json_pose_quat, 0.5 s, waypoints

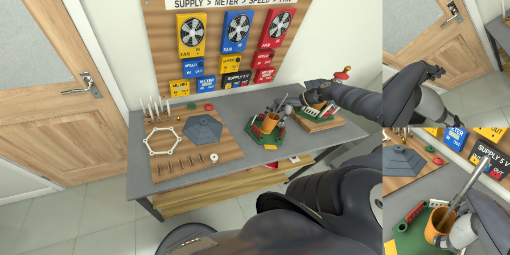R 405 -601 98, -8 32 -95, 97 24 0, 36, tips 15 11 125, 15 79 125, 7 45 63, -10 43 56, -22 42 51. L 421 340 312, 0 0 -100, -100 0 0, 96, tips 15 12 123, 21 -106 124, 4 -106 125, -13 -107 122, -28 -104 102. Base. Camera 121 -32 598, 59 -27 -76, -41 -91 0
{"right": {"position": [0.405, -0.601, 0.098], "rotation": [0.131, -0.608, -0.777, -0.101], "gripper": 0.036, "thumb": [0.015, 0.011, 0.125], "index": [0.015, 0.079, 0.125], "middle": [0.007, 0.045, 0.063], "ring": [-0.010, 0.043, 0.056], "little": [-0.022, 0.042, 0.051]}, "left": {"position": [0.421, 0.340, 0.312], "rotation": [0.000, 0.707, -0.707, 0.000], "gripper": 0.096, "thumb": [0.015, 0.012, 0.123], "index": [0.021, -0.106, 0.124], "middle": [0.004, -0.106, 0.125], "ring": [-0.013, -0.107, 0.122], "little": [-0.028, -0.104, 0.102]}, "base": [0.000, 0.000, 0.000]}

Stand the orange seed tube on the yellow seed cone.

{"right": {"position": [0.406, -0.601, 0.098], "gripper": 0.039, "thumb": [0.015, 0.009, 0.125], "index": [0.015, 0.081, 0.125], "little": [-0.021, 0.041, 0.052]}}
